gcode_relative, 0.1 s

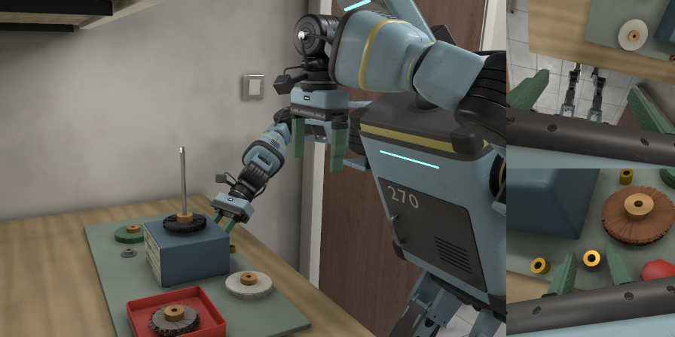R 483 -344 31, 71 28 -64, 37 -93 1, 39. L 432 49 325, 0 0 -100, 0 -100 0, 110. Base. Camera 876 700 507, -43 -87 -25, -90 44 1

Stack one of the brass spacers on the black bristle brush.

G4 P0
